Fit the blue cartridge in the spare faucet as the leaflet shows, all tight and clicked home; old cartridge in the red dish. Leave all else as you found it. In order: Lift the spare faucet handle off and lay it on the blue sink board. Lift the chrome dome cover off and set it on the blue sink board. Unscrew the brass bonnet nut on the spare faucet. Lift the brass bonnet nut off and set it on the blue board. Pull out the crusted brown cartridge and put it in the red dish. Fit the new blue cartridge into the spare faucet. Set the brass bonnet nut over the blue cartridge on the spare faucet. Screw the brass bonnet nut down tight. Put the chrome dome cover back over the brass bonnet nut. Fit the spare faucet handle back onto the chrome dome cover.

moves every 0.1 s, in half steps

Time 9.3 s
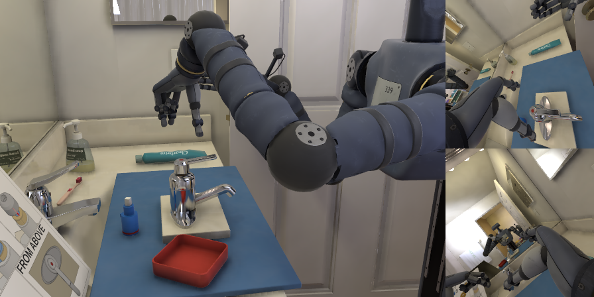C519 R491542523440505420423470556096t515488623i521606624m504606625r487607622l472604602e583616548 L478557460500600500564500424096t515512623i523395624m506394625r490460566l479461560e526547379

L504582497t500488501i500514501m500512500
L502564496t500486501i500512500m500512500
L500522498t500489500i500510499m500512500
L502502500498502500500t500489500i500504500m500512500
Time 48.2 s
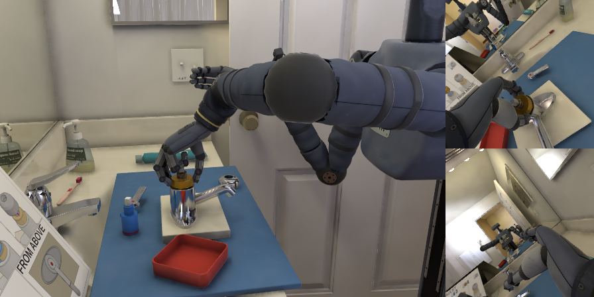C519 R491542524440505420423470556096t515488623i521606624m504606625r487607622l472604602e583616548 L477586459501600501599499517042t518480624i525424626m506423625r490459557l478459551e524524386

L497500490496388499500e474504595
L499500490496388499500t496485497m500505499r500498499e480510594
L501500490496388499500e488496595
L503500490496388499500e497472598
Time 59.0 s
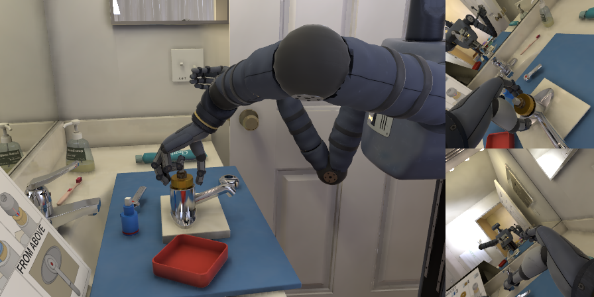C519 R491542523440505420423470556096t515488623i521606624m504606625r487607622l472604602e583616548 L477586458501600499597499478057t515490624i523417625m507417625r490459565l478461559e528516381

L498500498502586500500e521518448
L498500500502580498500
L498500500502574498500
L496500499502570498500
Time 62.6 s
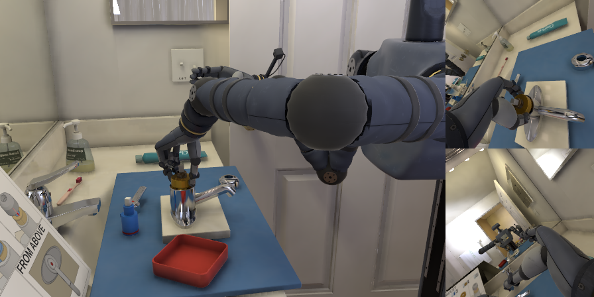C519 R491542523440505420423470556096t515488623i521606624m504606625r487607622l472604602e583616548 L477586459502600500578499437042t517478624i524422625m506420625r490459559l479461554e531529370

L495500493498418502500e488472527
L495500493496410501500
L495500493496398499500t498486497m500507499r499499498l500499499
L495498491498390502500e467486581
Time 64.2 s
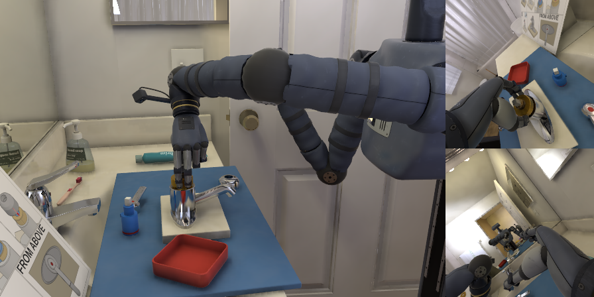C519 R491542524440505420423470556096t515488623i521606624m504606625r487607622l472604602e583616548 L477586459501600500485500599042t513482624i524425625m506425624r490457555l478458551e519526421

hold
Lt505481496i499506499
Lt505482497i499507499
hold
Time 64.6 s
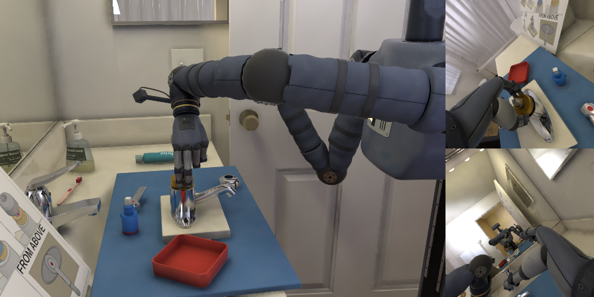C519 R491542523440505420423470556096t515488623i521606624m504606625r487607622l472604602e583616548 L477586459500600500486500599042t514481624i523423625m506424625r490457555l478458551e519526421

L500500498500500500500
hold
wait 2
L497498492t502489498i499506499
L498498488498504500500t501498500i500501500m500501500
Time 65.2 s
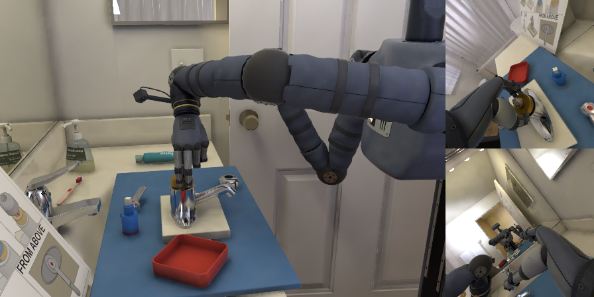C519 R491542523440505420423470556096t515488623i521606624m504606625r487607622l472604602e583616548 L477586459500600501486499599042t515480625i523423625m506424625r490457555l478458551e519526421

L498498488498510500500t500501500i500499500m500499500
L497498490498522500500t500501500i500496500m500497500
L499498494500554500500t501501500i500495500m500495500e506458472
L499498496500586498500t501503500i500494500m500494500r500500501l500500501
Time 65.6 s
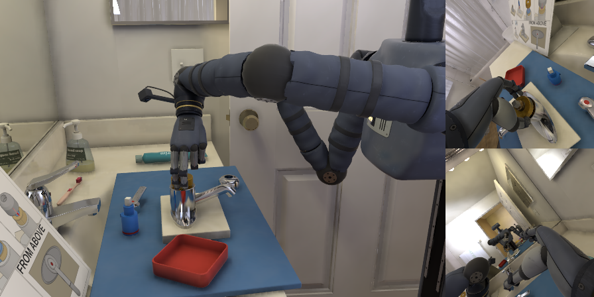C519 R491542523440505420423470556096t515488623i521606624m504606625r487607622l472604602e583616548 L476586458500600500507500600051t515486625i523420625m506421625r490457555l478458551e520522417

L502498496498600498500t500504499i500497500m500496500r500501504l501502504e510454439
L502500496500602498500r500503505l500501503
L500498498500602500500r500502506l500501504
L500498500500600500500t500500501r500501503
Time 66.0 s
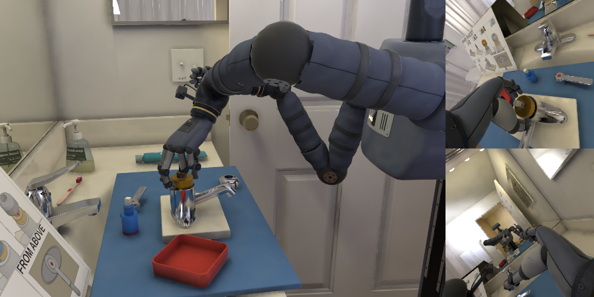C519 R491542523440505420423470556096t515488623i521606624m504606625r487607622l472604602e583616548 L477586457501600500574500568058t515490624i523417625m506417625r490460561l478459554e522515402

L500498500502600500500t500499500r500500502l501502504
L500498500502600500500t500499500r500500502
L500500498502602500500m500500501l501501503e527508413
L500500498502600500500r500500502
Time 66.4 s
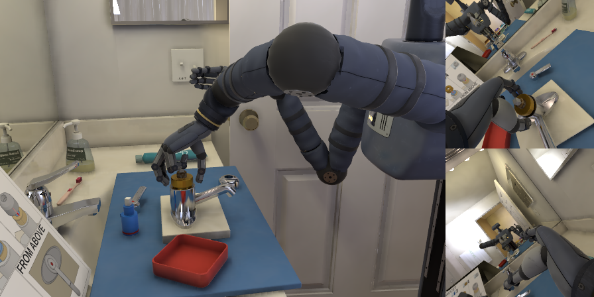C519 R491542523440505420423470556096t515488623i521606624m504606625r487607622l472604602e583616548 L477586458501600499600499498057t515489624i523417625m506417625r490460564l478461558e527515384

L500498500502592500500r500500502
L500500500500584498500r500500502
L498500500502578498500
L496500499502574500500e507526477
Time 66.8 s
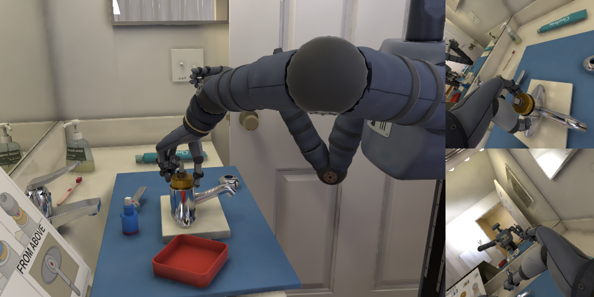C519 R491542523440505420423470556096t515488623i521606624m504606625r487607622l472604602e583616548 L477586458501600499578499438057t515489624i523417625m506417626r490460566l479461559e531520373

L496500499502570500500
L498500500502572498500e493570493
L500500500502578498500e485604504
L500502498500582500500e481598526
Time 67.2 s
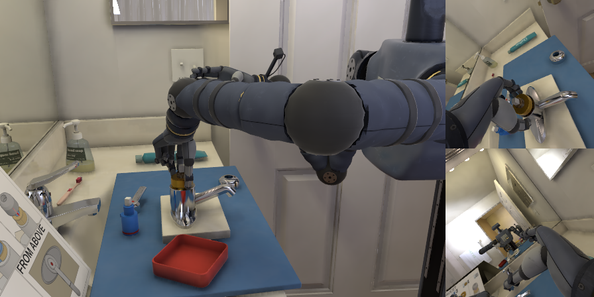C519 R491542523440505420423470556096t515488623i521606624m504606625r487607622l472604602e583616548 L477585458501600500534499406057t515489624i523417625m506417626r490460566l479461559e530534372

L500502498500590500500
L500500500500598500500
L500498502500602500500
L500500502500592500500
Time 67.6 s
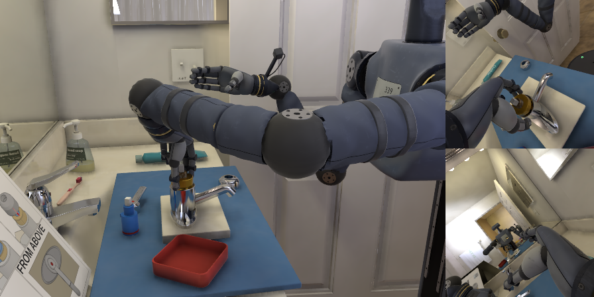C519 R491542523440505420423470556096t515488623i521606624m504606625r487607622l472604602e582616548 L477585458501600500465500406057t515489624i523417625m506417626r490460566l479461559e523543386

L502500500500556500500
L500500500500520500500
L500500498
hold
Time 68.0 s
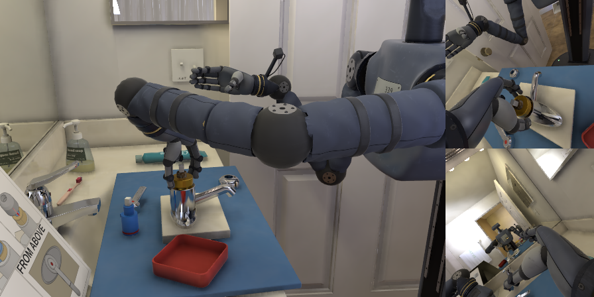C519 R491542523440505420423470556096t515488623i521606624m504606625r487607622l472604602e582616548 L477585458501600501443501418057t515489624i523417625m506417626r490460566l479461559e521543393

Lt500495500i501505500m500506499
hold
Lt500495500i500505500m500505500
L500500500500498500500t500496500i500505500m500499500
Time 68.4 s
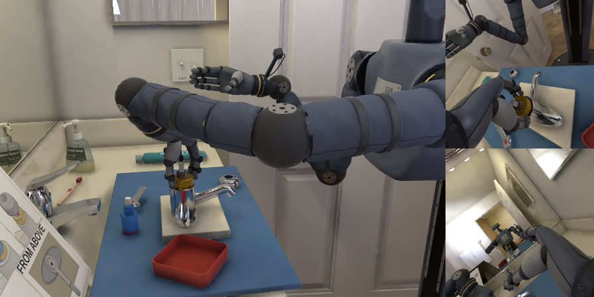C519 R491542523440505420423470556096t515488623i521606624m504606625r487607622l472604602e582616548 L477586458501600500443501418048t515485624i524422625m506421625r490460566l479461559e521543393

Lt500496500i500505500m500499500
L500500498500498500500t500496500i500499500
L500500498500496500500t500496500i500499500
L500500500500492500500t500499500i499502500m500502500
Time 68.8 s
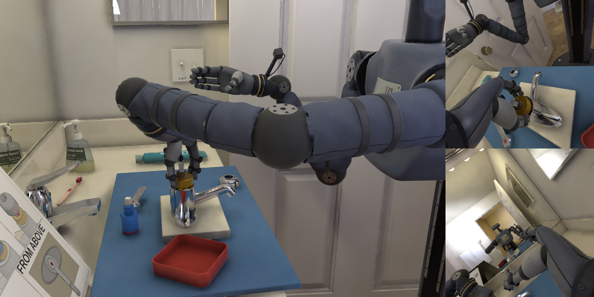C519 R491542523440505420423470556096t515488623i521606624m504606625r487607622l472604602e582616548 L477586458501600500445501417045t515481624i524422625m506420625r490460566l479461559e521544393

L500500500500488500500t500494499i499507499m500505499r500500498l500500499
L500500500500476500500t501488498i499510499m500508499r500500497l501500497e508494473
L498500500498458502500t501486497m500507498
L498500498498430502500t501485497i499510498m500508498r500500497l501499497
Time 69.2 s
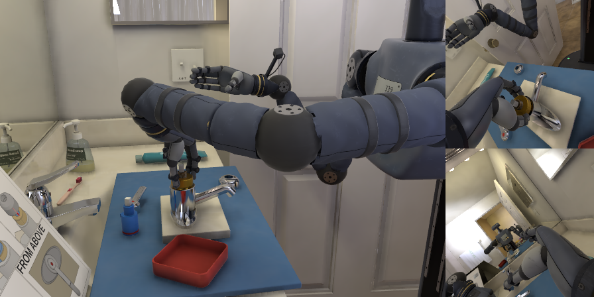C519 R491542523440505420423470556096t515488623i521606624m504606625r487607622l472604602e583615548 L477586458501600499461500408042t515480624i524424625m506422625r490460563l479461557e523543387

L498500498500406502500r500500497l501499498
L496500498500402500500l500500498e532472427
L497500496500406500500i498510499r500500497l500500498
L497500496500412502500l500500498e521448462
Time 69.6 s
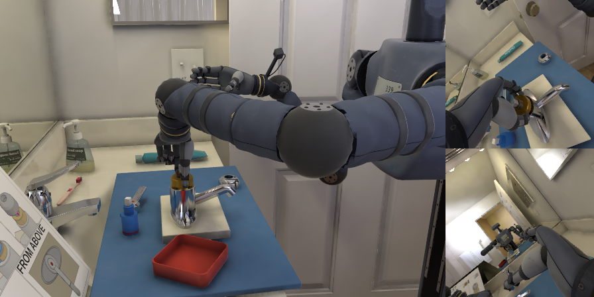C519 R491542523440505420423470556096t515488623i521606624m504606625r487607622l472604602e583616548 L477586458502600499528499404041t516479624i525424625m507422625r490460560l479460554e529538373

L497500496500418502500
L495500493500422502500r500499498l500499498e507450495
L495500493500422502500
L497500494498420500500
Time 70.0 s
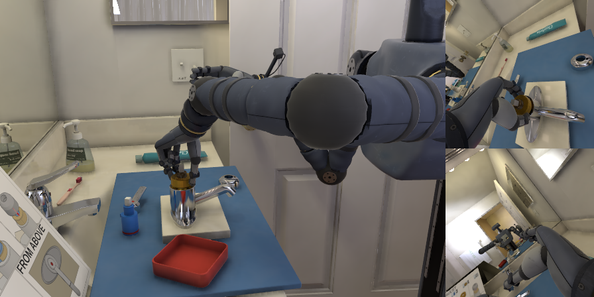C519 R491542524440505420423470556096t515488623i521606624m504606625r487607622l472604602e583616548 L477586459501600500577500436042t517479624i524424626m507422625r490459558l478459552e531528371

L495500491498416500500t498487497r500499499l500499499
L495500491498404500500e477476552
L497500492496394501500e471474571
L497500492496388501500r499499499e467488586
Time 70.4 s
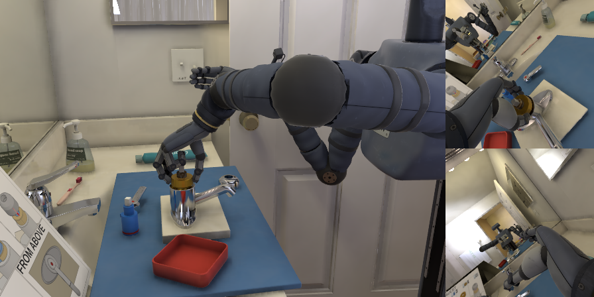C519 R491542524440505420423470556096t515488623i521606624m504606625r487607622l472604602e583616548 L477586459501600501600499499042t517480624i524424626m507422625r490459557l478458551e526524381

L497500492496388499500e470494593
L499500490496388499500e473504599
L501498492496388499500t497484497i499509498m499505499r500499499e480510596
L501500494496388499500m500503500e487496599
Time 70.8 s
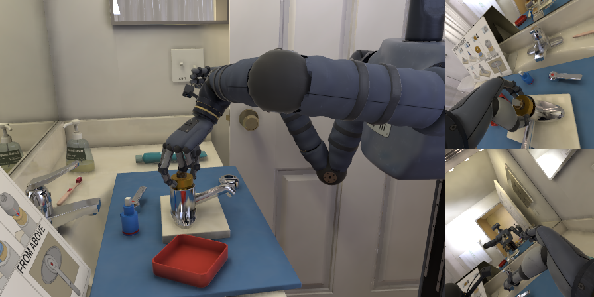C519 R491542523440505420423470556096t515488623i521606624m504606625r487607622l472604602e583616548 L477586459501600501569499573042t516482624i524425626m506425624r490458556l478458551e520525401

L501500492496388499500e499468599
L503498492496388499500e503484589
L503496492498396500500e497526566
L501496492498434498500e500526534
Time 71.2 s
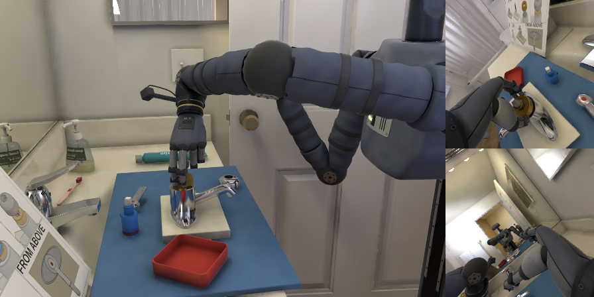C519 R491543524440505420423470556096t515488623i521606624m504606625r487607622l472604602e583616548 L476585459500600501495499600042t514482624i525426625m507425625r490457556l478458551e520524419

L503494492t502483497i498507499
L505490495
L505488495
hold
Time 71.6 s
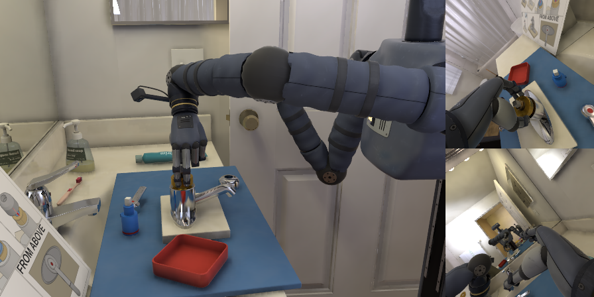C519 R491543523440505420423470556096t515488623i521606624m504606625r487607622l472604602e583616548 L476585459501600500485500599043t514483624i524426625m507425625r490457556l478458551e520525421

hold
hold
L503496494t501491499i499503500m500501500
L503500494500504500500t499500500i500501500m500499500
L503502494500512500500t500501500i500498500m500498500
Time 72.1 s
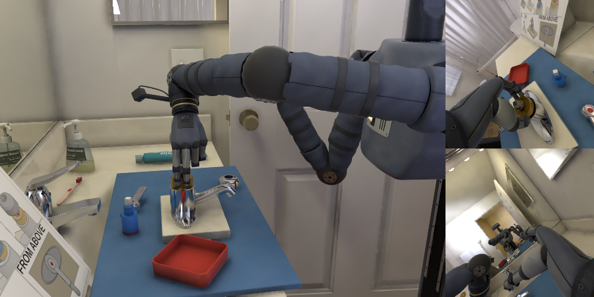C519 R491542523440505420423470556096t515488623i521606624m504606625r487607622l472604602e583616548 L477585458501600500488500599045t515485625i524426625m507425625r490457556l478458551e520525421

L502504496500522500500t500502500i500497500m500497500
L500502498500544500500t499502500i500495500m500496500e503476476
L500500498500564500500t499504500i500493500m500494500r500501502l500501501e508452469
L502498498500572500500t500503500r500503503l501503503
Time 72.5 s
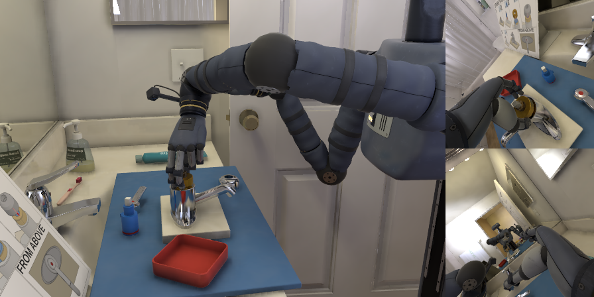C519 R491542523440505420423470556096t515488623i521606624m504606625r487607622l472604602e583616548 L477586458501600500524500597055t514489625i524420625m507419625r490458557l478459551e520520416

L502498498500574500500r500502506l501502505e508466453
L500500500500576500500t501500500r500501504
L500500500500570500500r500500503l500500502e505492442
L500500500500542500500t500499500r500500502l500500502
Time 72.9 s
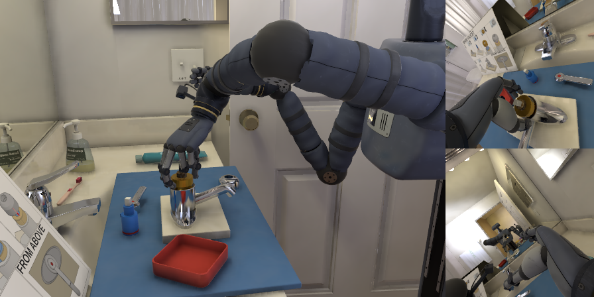C519 R491542523440505420423470556096t515488623i521606624m504606625r487607622l472604602e583616548 L477585458501600499569500572057t515490625i524418625m507418625r490460562l478461556e522515405

L500498500502514500500r500500502
Lr500500502
Lr500500502l501500502
Lt500496500i499504500m500504500r500500503l501500502
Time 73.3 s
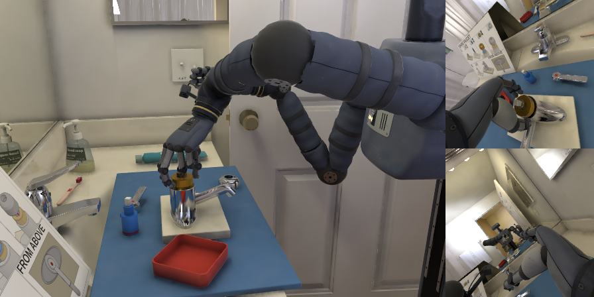C519 R491542523440505420423470556096t515488623i521606624m504606625r487607622l472604602e583616548 L477585458500600500571500570057t515489625i524418625m507418625r490460564l479461558e522515403

Lt500495500i499505500
Li500505500m500505500l500500501
L500500500500498500500t500496500i500505500m500505500
Lt500501500i500505500
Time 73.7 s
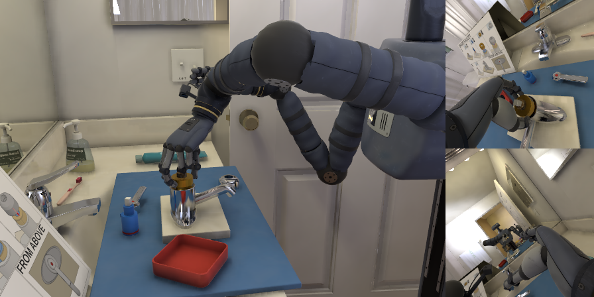C519 R491542523440505420423470556096t515488623i521606624m504606625r487607622l472604602e583616548 L477585458500600500571500571047t515485625i524424625m507424625r490460566l479461560e522515403

L500500500500498500500i500505500m500504501
L500500498500496500500i500500499m500504501
L500500500500494500500i500499500m500505500
L502500500500490500500m500506500
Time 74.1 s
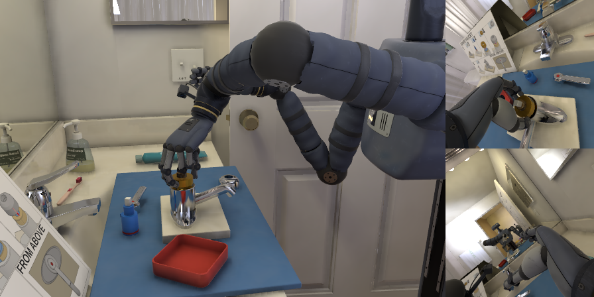C519 R491542523440505420423470556096t515488623i521606624m504606625r487607622l472604602e583616548 L477585458500600500568500573046t515487625i524424625m507428626r490460566l479461560e522515404

L502500500500478500500t500498499m500501499
L500500500500462500500t501492499i500503499m500504498r500500499l500500499
L500500502498436500500t501486498i499506499m499506497r500500497l501500497
L500500502498414500500t502483498i499507499m499509498e494522566
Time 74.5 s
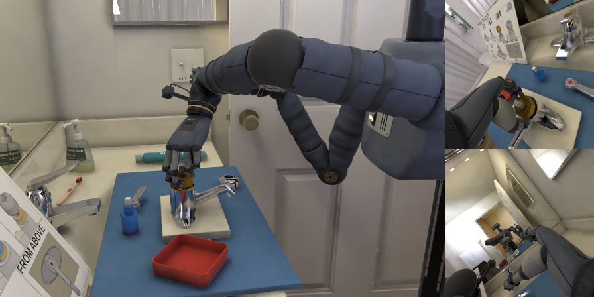C519 R491542523440505420423470556096t515488623i521606624m504606625r487607622l472604602e583616548 L477585458501600500537500593042t513485624i524427625m506429625r490460564l479461558e521518410

L498500502500404500500r500500497
L496498499500410500500t504483498i500507499m500509498r500500497l501500497e493546552
L496498498500442500500
L496496498r500500497
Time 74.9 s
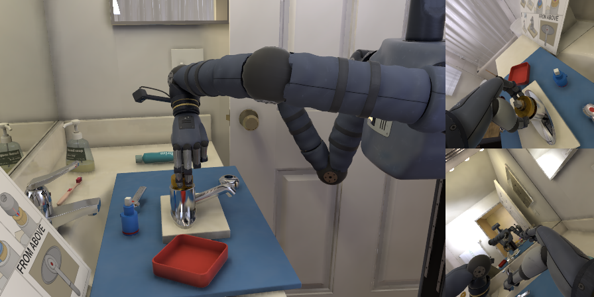C519 R491542523440505420423470556096t515488623i521606624m504606625r487607622l472604602e583616548 L477585458501600500485500599041t512485624i524427625m506430625r490460561l479461555e519525421

L496492498r500500497l500500498
L496490498
hold
Lt505483498i499506499r500499498l500499499
hold
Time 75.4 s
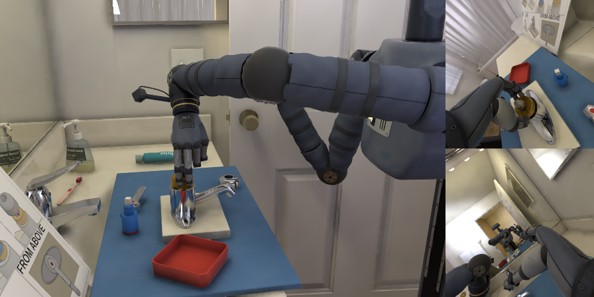C519 R491542523440505420423470556096t515488623i521606624m504606625r487607622l472604602e583616548 L477585458501600500485500599041t513484624i524427625m506430626r490460558l479461553e519525421

hold
L494494497500502502500t503492499i499503500m500504499
L494498497500504502500t499500500i501500500m500501500r500501501l500501501
L497500496500512502500t500502500i500499500m500499500
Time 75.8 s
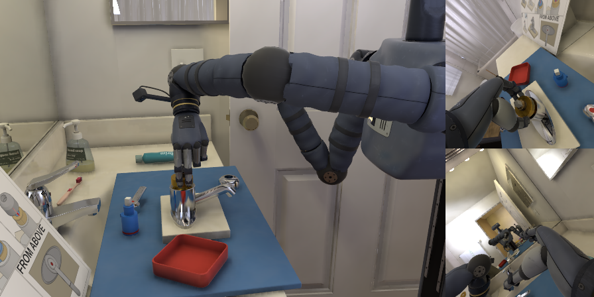C519 R491542523440505420423470556096t515488623i521606624m504606625r487607622l472604602e583616548 L477585458501600500486500599042t513485625i524427625m506429626r490460558l479460552e519525421

L496502498500522500500t500503500i500497500m500497500
L496502499500544500500t500503500i500496500m500496500e502476482
L498502500500564500500t501506499i500492500m500488499r500500502l500500501e510450467
L500500498500574500500t501503500m500490499r500500503l500500503
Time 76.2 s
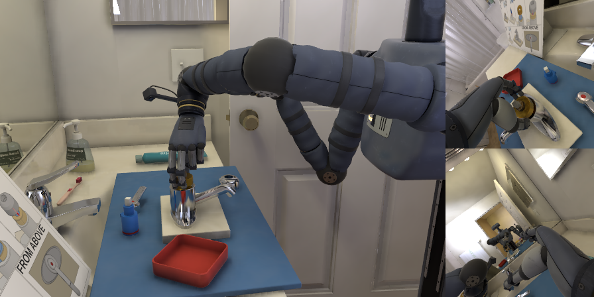C519 R491543523440505420423470556096t515488623i521606624m504606625r487607622l472604602e583616548 L476586458501600499517500598052t513490624i524422625m506424626r490460559l478461553e520520417

L502498498502574500500t502500500r500500503
L500500498502574500500l501501503
L500498500500568500500i500499500m501500500r500500502l501500502
L502498500500542500500r500500502
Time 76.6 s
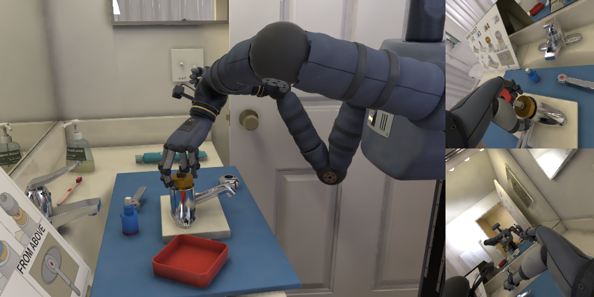C519 R491542523440505420423470556096t515488623i521606624m504606625r487607622l472604602e583616548 L477585458501600499566500575058t515490624i524418625m506417625r491460562l479462557e522515405

L502500500500516500500r500500502l500500502
L500500500r500500502
hold
Lt500496500i500504500m500504500r500499502l500499501
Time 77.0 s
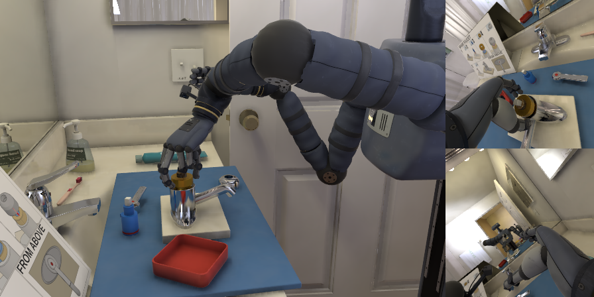C519 R491542523440505420423470556096t515488623i521606624m504606625r487607622l472604602e583616548 L477585458501600499572500570058t515490624i524417625m507417625r491460565l479462559e522515403

Lt500495500i500505500m500505500
L500500500500498500500i500505500m500505500
Lt500496500i500505500m500505500
L500500500500498500500t500496500i500505500m500505500
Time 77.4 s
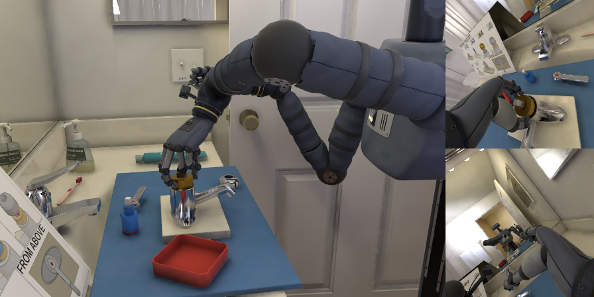C519 R491542523440505420423470556096t515488623i521606624m504606625r487607622l472604602e583616548 L477585458501600499571500571048t515486624i524423625m507423625r491460566l479461559e522515404

Lt500501500i500505500m500505500
L500500500500496500500i499500500m500505500
L500500500500494500500m500505500
L500500500500488500500t501500500i500499500m500502500
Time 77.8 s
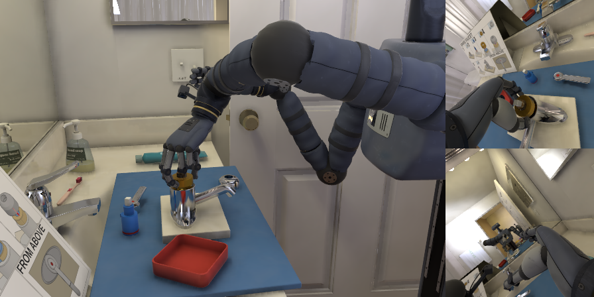C519 R491542523440505420423470556096t515488623i521606624m504606625r487607622l472604602e583616548 L477585458501600499569500573045t514487625i523425625m507428625r491460566l479461559e522515404

L500500500500478500500t501493499i500504499m500502499r499500499
L500500502500462500500t501487498i500507499m499505498r499500497l500500498
L500500502500438500500t501482498i499509499m499507498l501500497
L500500500500414500500t502484498r500500497e492526560
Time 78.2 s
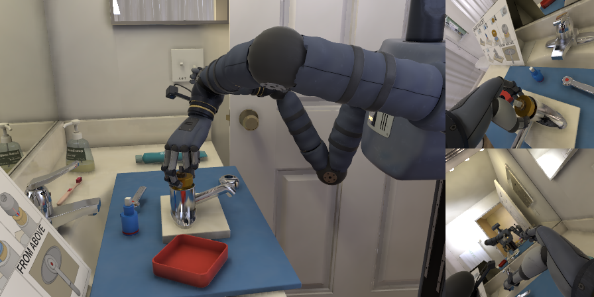C519 R491542523440505420423470556096t515488623i521606624m504606625r487607622l472604602e583616548 L477585458501600500545500590042t514484624i524427625m506429625r490460564l479461558e521518410

L498500500500404500500t503483498i499509499m500508498r500500497l501499498
L498498500498410502500l501500498e495544552
L498496498498442500500r500500497l500500498
L496496498500478500500l500500498
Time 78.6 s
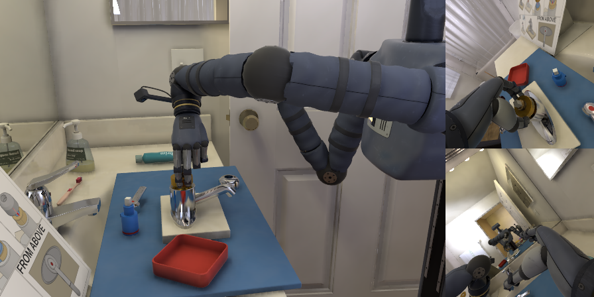C519 R491542523440505420423470556096t515488623i521606624m504606625r487607622l472604602e583616548 L477585458501600500486501599041t513485624i524428626m506430625r490460561l479460555e520525421

L496494498r500499497l500500498
L496492498
Li499508498m500507498r500499498l500499498
hold
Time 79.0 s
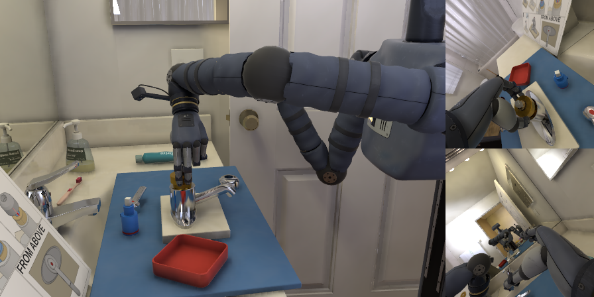C519 R491542523440505420423470556096t515488623i521606624m504606625r487607622l472604602e583616548 L477584458501600500485500599041t513485624i524427626m506430625r490459558l478460553e520525421

L498498498
Lr500499499l500499499
hold
hold
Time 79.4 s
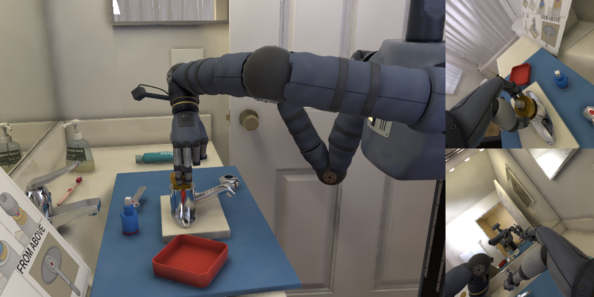C519 R491542523440505420423470556096t515488623i521606624m504606625r487607622l472604602e583616548 L477584458501600500485500599041t514485624i523427625m506430625r490458557l478458551e520525421

L498490498r500499499e502486502
L498478498e504476502
L498466500e505470505
L498460500e507466505
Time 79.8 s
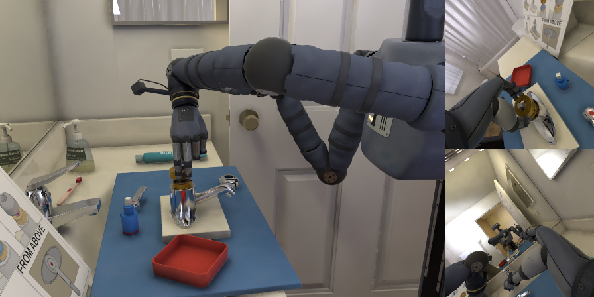C519 R491542523440505420423470556096t515488623i521606624m504606625r487607622l472604602e583616548 L477580458501600500485500599041t514484624i524427625m506430625r490457556l478458551e520521421

L500458500e509464505
L500462500e509468505
L500476500e505480505
hold
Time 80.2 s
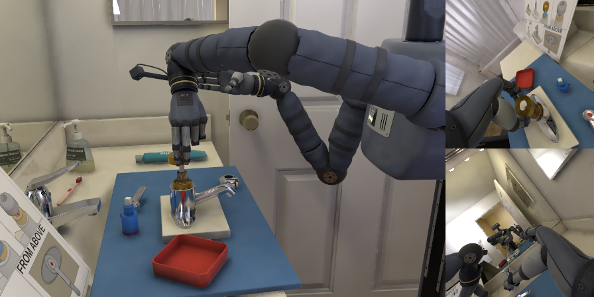C519 R491542523440505420423470556096t515488623i521606624m504606625r487607622l472604602e583616548 L477572458501600500485500599041t515484625i524427625m506430625r490457556l478458551e522514423

hold
hold
L523490507500502502500
L549480514499504506500
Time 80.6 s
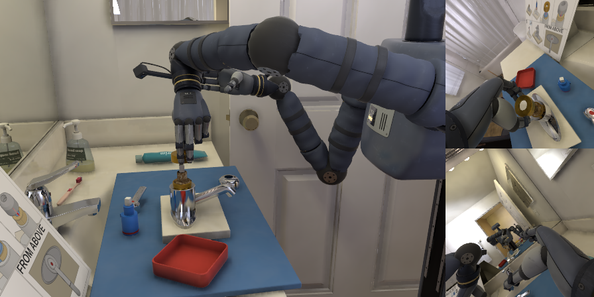C519 R491542523440505420423470556096t515488623i521606624m504606625r487607622l472604602e583616548 L480571459500600500486500599041t515484625i524427625m506430625r490457556l478458551e522513422

L572470519501504508500e511460477
L588470523503506508500e522438485
L597484515501506508500t500483497i499509498m501506498e534422490
L595508498499506506500e542416499
